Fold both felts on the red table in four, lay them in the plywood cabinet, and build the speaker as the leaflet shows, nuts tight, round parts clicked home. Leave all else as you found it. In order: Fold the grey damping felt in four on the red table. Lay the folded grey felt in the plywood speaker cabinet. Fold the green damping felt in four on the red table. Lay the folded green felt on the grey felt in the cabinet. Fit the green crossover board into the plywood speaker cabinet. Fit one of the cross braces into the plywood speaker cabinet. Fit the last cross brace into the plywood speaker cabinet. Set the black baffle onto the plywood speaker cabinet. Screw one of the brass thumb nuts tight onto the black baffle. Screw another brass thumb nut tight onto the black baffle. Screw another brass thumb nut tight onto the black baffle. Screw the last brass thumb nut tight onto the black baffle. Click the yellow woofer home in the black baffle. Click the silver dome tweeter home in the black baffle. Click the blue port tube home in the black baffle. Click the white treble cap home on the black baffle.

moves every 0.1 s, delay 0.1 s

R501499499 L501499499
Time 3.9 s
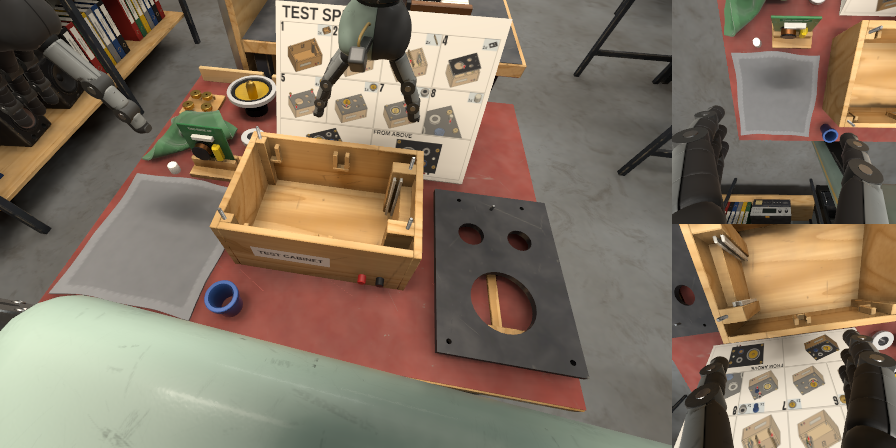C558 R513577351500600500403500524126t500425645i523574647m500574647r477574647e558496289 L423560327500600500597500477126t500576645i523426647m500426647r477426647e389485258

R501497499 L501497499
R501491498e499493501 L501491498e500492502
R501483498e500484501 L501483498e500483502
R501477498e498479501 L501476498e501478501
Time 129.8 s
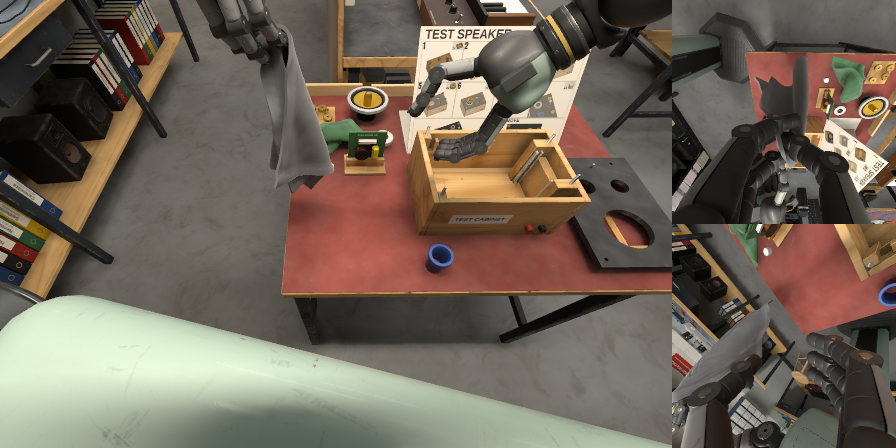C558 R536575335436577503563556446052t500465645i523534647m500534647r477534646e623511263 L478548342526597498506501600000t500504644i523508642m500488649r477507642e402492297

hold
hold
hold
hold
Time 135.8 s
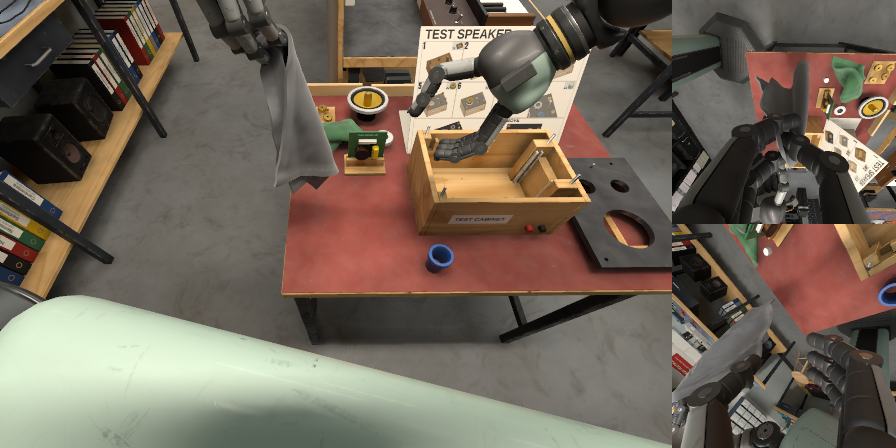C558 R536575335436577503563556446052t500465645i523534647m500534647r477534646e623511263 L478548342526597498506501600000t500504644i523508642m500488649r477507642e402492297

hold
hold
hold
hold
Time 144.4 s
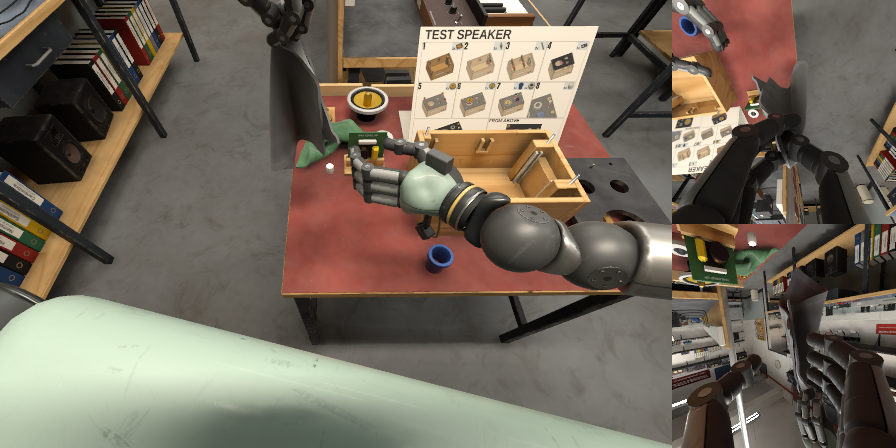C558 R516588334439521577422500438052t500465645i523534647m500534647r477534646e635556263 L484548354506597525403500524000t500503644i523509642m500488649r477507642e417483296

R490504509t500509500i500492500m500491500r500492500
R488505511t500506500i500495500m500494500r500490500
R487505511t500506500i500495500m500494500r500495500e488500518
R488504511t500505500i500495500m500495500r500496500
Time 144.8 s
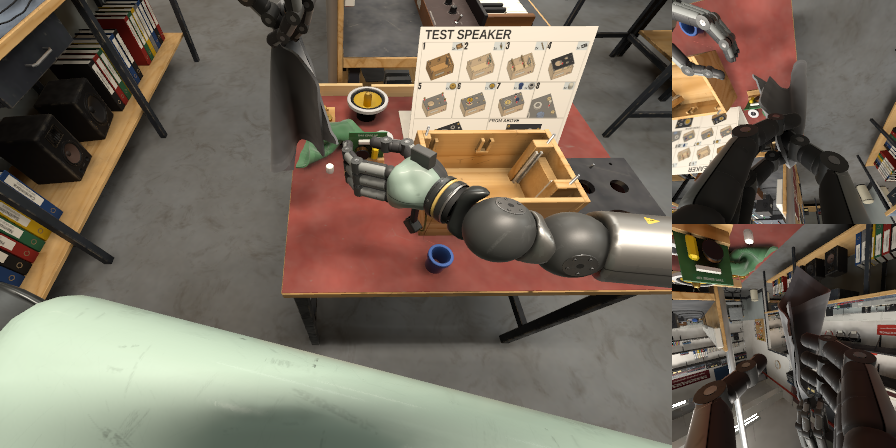C558 R512590339439521577422500438038t500471645i523527647m500527647r477525647e632557268 L484548354506597525403500524000t500503644i523509642m500488649r477507642e417483296

R489503510t500504499i500498500m500498499r500499500
R490504509t500507498i500497499m500496499r500496499
R491503508t500501500i500499500m500499500r500501500
R491502508i500499500r500499500
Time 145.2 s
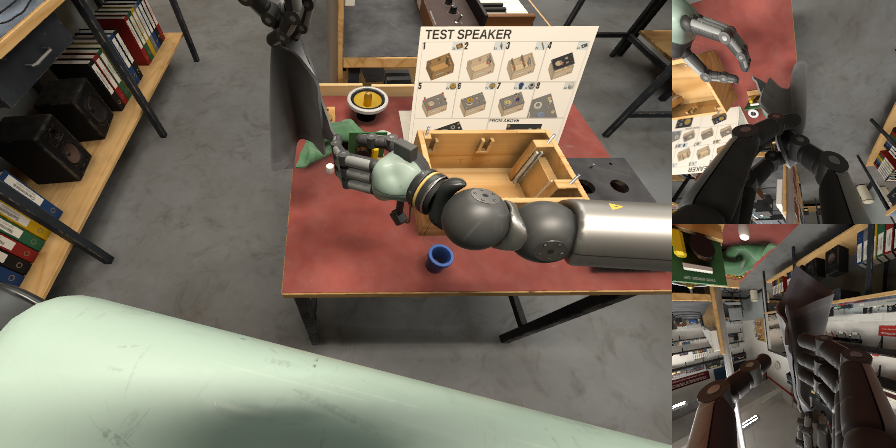C558 R507592343439521577422500438027t500477644i523524646m500522646r477523646e627558275 L484548354506597525403500524000t500503644i523509642m500488649r477507642e417483296

R492502508
R492502508i500499500
R493502507
R494502506
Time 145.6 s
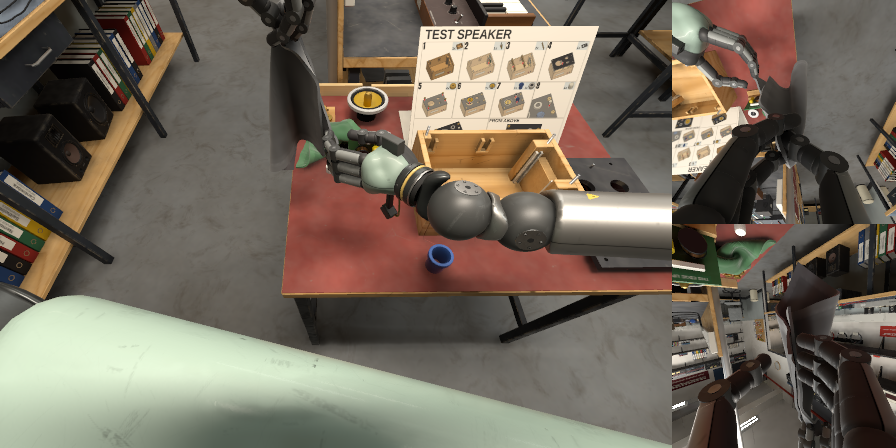C558 R504593348439521577422500438029t500476645i523523646m500523647r477522646e623558279 L484548354506597525403500524000t500503644i523509642m500488649r477507642e417483296

R494501506
R495501506
R496500504
R497500502
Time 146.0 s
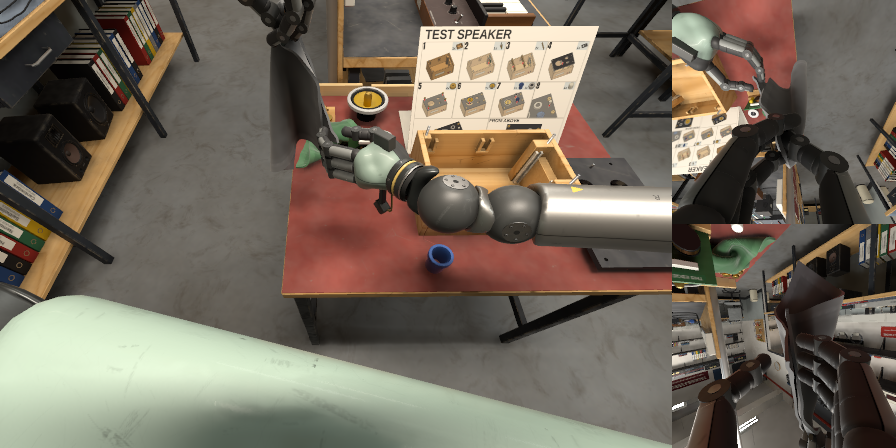C558 R502594351439521577422500438029t500476645i523523646m500523647r477522646e621559282 L484548354506597525403500524000t500503644i523509642m500488649r477507642e417483296

hold
hold
R500499499
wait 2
Rt500502500i500499500m500498500r500499500
R499499498t500505500i500496500m500495500r500496500
R498499497t500505500m500495500
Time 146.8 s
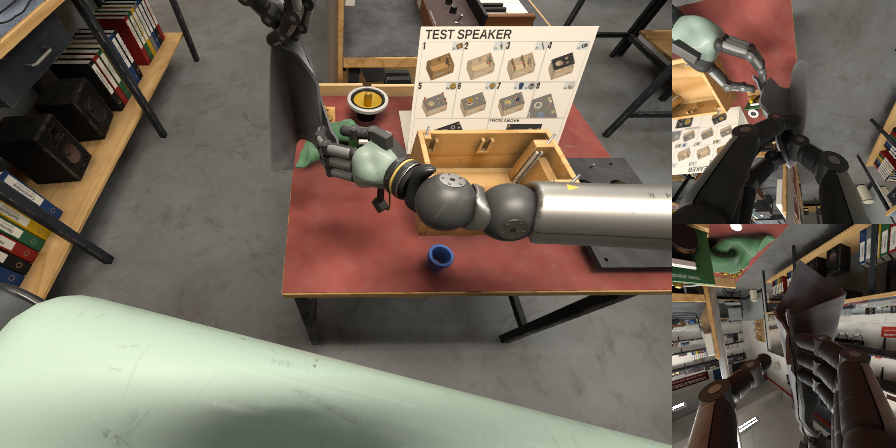C558 R501594351439521577422500438027t500477645i523522646m500522647r477522646e620559283 L484548354506597525403500524000t500503644i523509642m500488649r477507642e417483296

Rt500505500i500496500m500495500r500496500e498499502
Rt500505500i500496500m500495500r500496500
Rt500505500i500496500m500495500r500496500
Rt500505500i500496500m500495500r500496500
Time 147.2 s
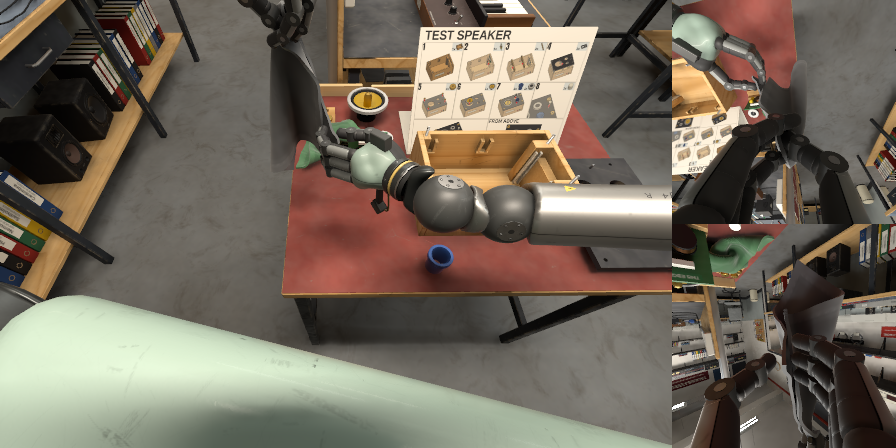C558 R500594351439521577422500438015t500483645i523517646m500515647r477517646e620559283 L484548354506597525403500524000t500503644i523509642m500488649r477507642e417483296

Rt500505500i500496500m500495500r500496500
Rt500505500i500496500m500495500r500496500
Rt500505500i500496500m500494500r500496500
Rt500505500i500496500m500494500r500496500
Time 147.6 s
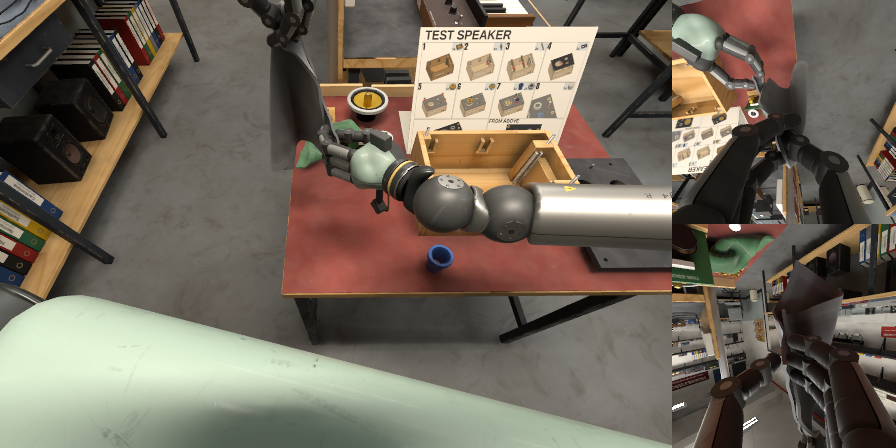C558 R500594351439521577422500438004t500488645i523513646m500510647r477512646e620559283 L484548354506597525403500524000t500503644i523509642m500488649r477507642e417483296

Rt500506499i500496500m500494499r500496500
Rt500507499i500496500m500493499r500495500
Rt500502499i500495500m500497499r500495500
Ri500495500r500495500
Ri500495500r500495500
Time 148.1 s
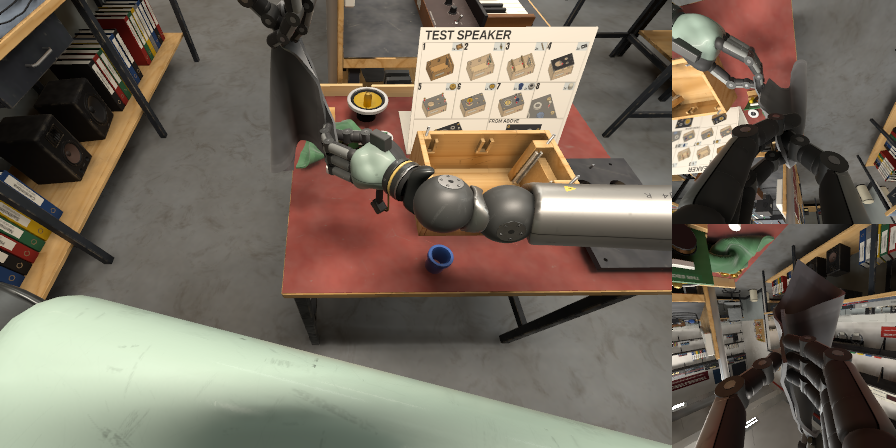C558 R500594351439521577422500438002t500489647i523507646m500509648r477507647e620559283 L484548354506597525403500524000t500503644i523509642m500488649r477507642e417483296

Ri500495500r500495500
Rt500506497i500499499m500495498r500499499
Rt500515493i500496497m500490496r500496497
R500500498t500522489i500493496m500486494r500492496
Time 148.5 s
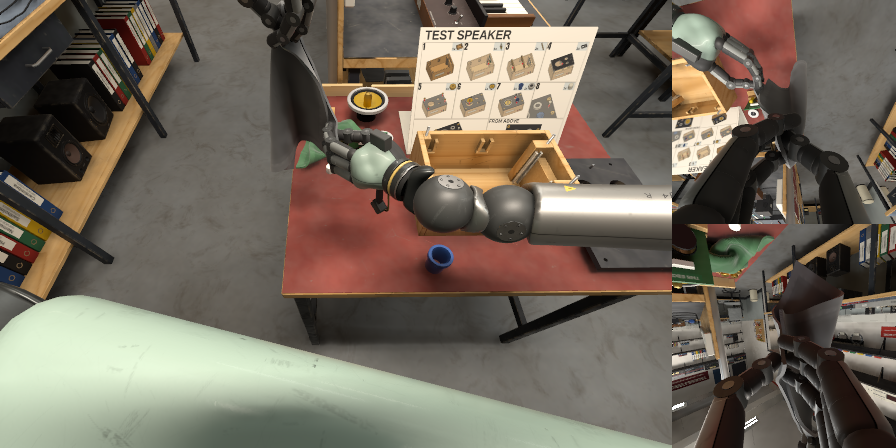C558 R500594351439521577422500438002t500488646i523502646m500509648r477502647e620559283 L484548354506597525403500524000t500503644i523509642m500488649r477507642e417483296

Rt500524487i500492496m500485493r500491495
Rt500523488r500493497
Rm500483493 Lr500502499
R500499499i500499500
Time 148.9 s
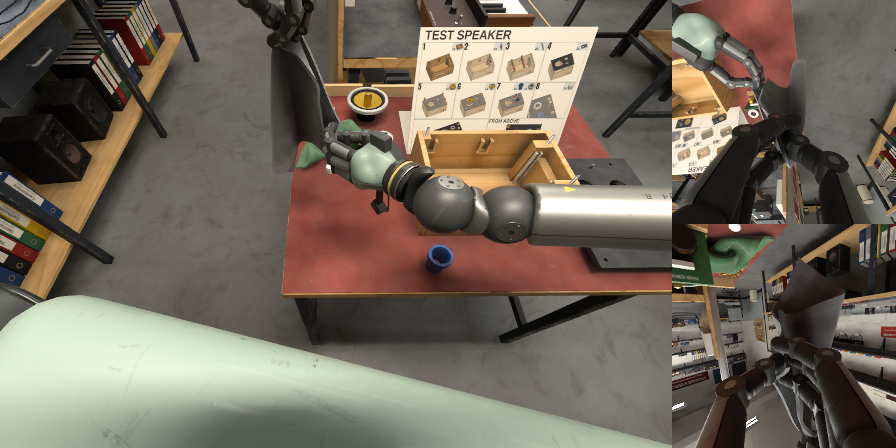C558 R500594350439521577422500438001t500492645i523495642m500511648r477498644e620560283 L484548354506597525403500524000t500503644i523509642m500488649r477506642e417483296

R501498498500499499500 L499499498500501500500
R503496496499498498500 L497501497500503500500
R506494495497496496500 L495503495500506500500
R508492493495494493500 L493505494499510500500e490504497
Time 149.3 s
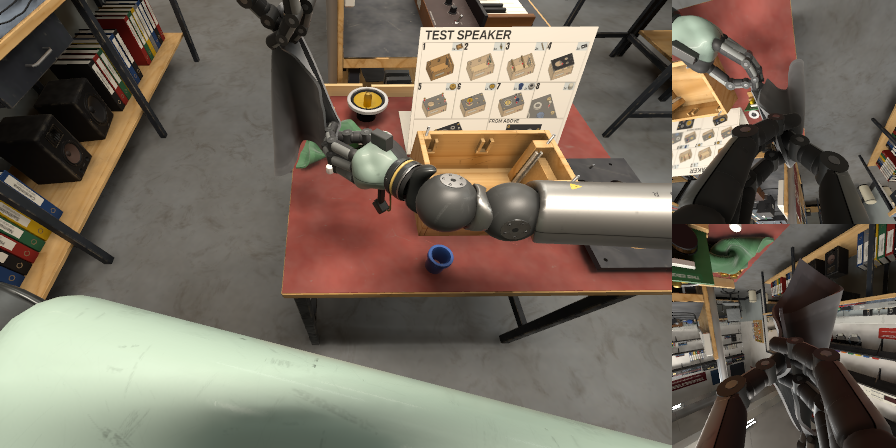C558 R501594350438522575423501437001t500493645i523494642m500511648r477498644e620558282 L483549354506597525403500526000t500503644i523509642m500488649r477506643e416483296

R510491491493492492500 L492505493499512500500
R511491491493492492500 L492506492499513500500
R511491491493492491500e505464489 L492507491499513501500
R510491491493492491500e503467490 L492507491499513501500
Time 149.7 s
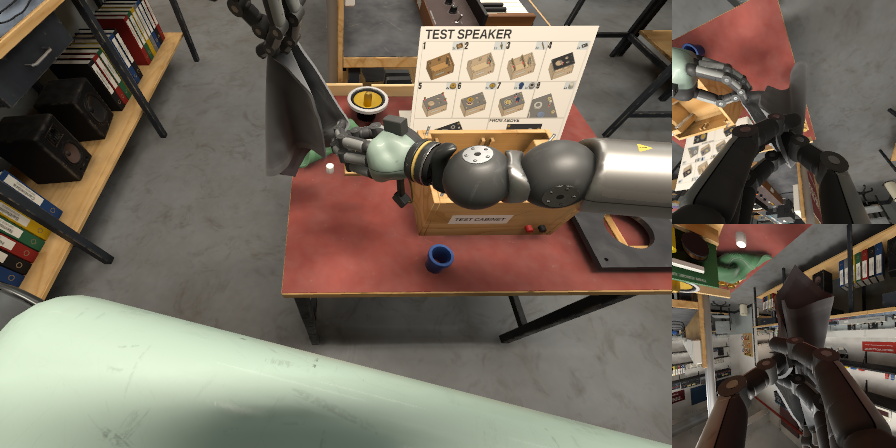C558 R505590347434535566430503429000t500494644i523494642m500512649r477496643e625544278 L480551351510597522409500542000t500503644i523509642m500488649r477507642e410485295

R510491491493491491500m500480492 L493507492499513500500
R510491491493491491500 L493507491499513500500
R510491491493492491500i500499500 L493507491499513501500
R509492491493492491500r500498499 L494507491499513501500
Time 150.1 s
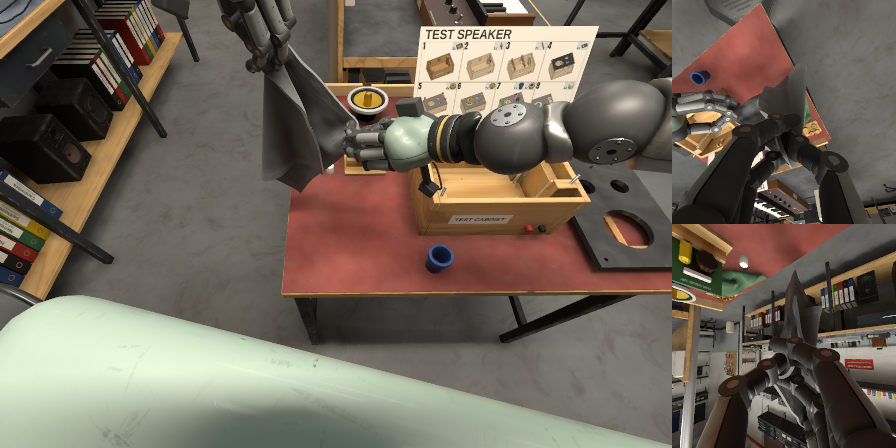C558 R510587343432550553440503420000t500495644i523494642m500513649r477495643e626532273 L477555348514597518419500559000t500503644i523509642m500488649r477507642e404488294

R509492490493492491500 L495508490499512500500
R509492490493492492500 L496508490499512500500
R509492491494492492500 L496508490499513501500
R509492490494492491500 L497508490499514501500
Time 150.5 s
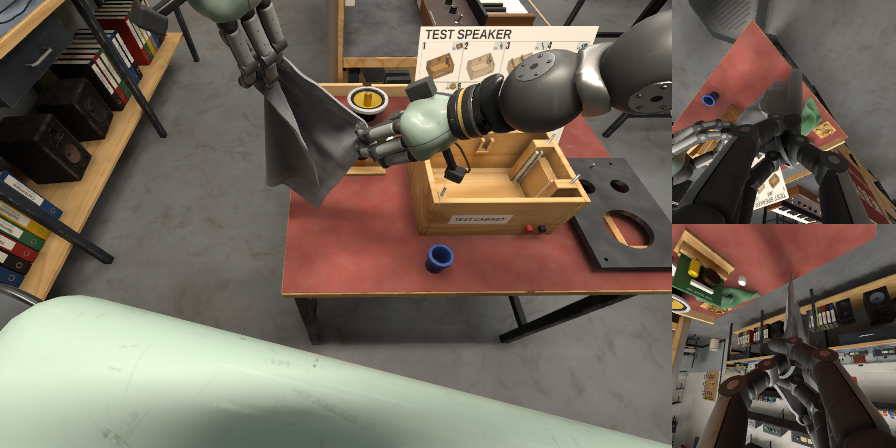C558 R514584339434564539451501413000t500496644i523493642m500513649r477494642e625524271 L475558344516598514432500573000t500503644i523509642m500488649r477507642e400491293

R508492490495492490500 L498508490500513501500
R508493490496493489500 L498508489500513501500e493510506
R508493490497493488500 L498508489500513500500e493510506
R507493490497493488500 L498508489499513500500
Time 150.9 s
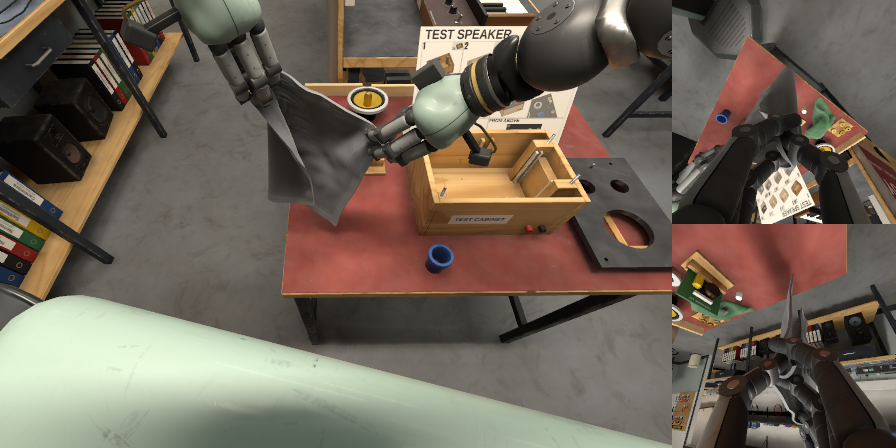C558 R518581334440576526461501408000t500496643i523493642m500513649r477494642e622516270 L474562340517598511448500586000t500503644i523509642m500488649r477508642e397493294

R507494490497493489500 L498508488499513501500
R508494489497493489500 L498509488500513501500
R508494489498493488500e482478500 L499509488500513500500
R507494489498493488500e481477500 L499509487500513500500
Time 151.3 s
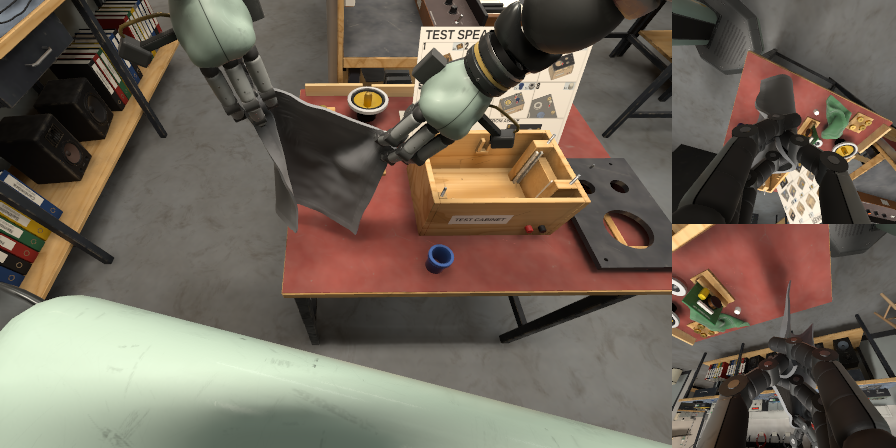C558 R522579330452586516472502404000t500497643i523493642m500514649r477494642e616508270 L473566336518598507467500594000t500503644i523509642m500487649r477508642e394496295

R507494489497493489500e481480501 L498509487500513501500
R507494489497493489500 L498509487499513501500
R507494489497493489500 L499509487499513501500
R507495489497493488500 L500510487500513500500
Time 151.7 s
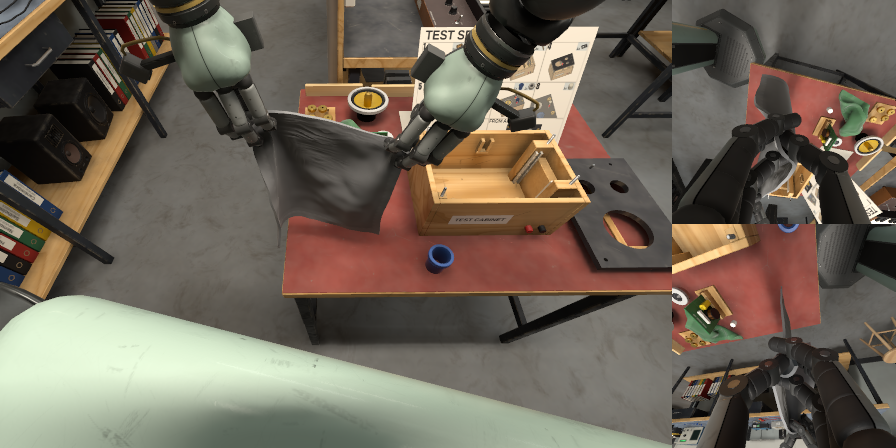C558 R525577326466594508483502402000t500498643i523493642m500514649r477494642e609499270 L472571331518598503486500599000t500503644i523509642m500487649r477508642e392498295

R506496489497494489500 L500509487500512500500
R505496491498495491500 L499506489500510500500e498508506
R504497494499496495500 L500503492500506501500e499508507
L500502496500503501500e500504504
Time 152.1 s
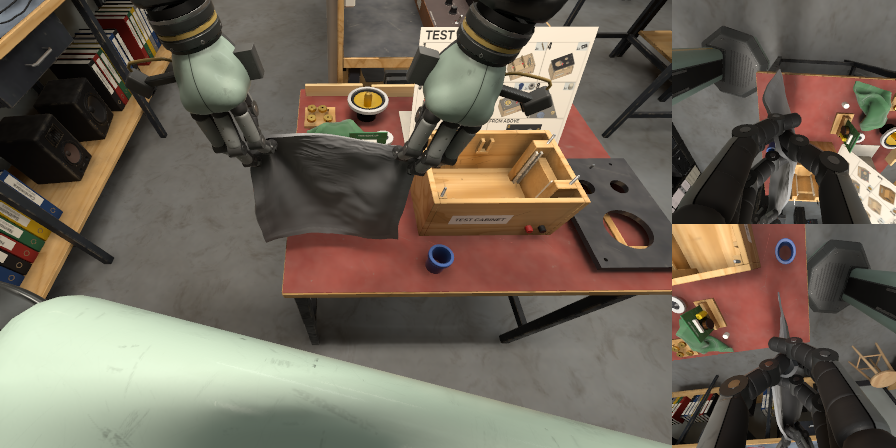C558 R528575322480598502492500400000t500498643i523493642m500514650r477494642e600492270 L472575326518598499504500600000t500503644i523509642m500487649r477508642e390501296

R502499498500500499500 L501500498500501500500
hold
hold
hold
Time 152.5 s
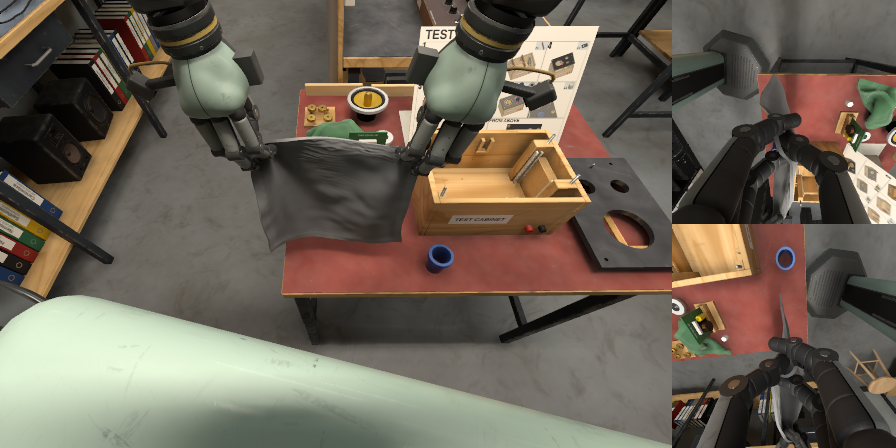C558 R529575321483598501494500400000t500498642i523493642m500514650r477494642e599491269 L472575325517599499506500600000t500503644i523509642m500487649r477507642e390502296

L500499499
hold
hold
hold
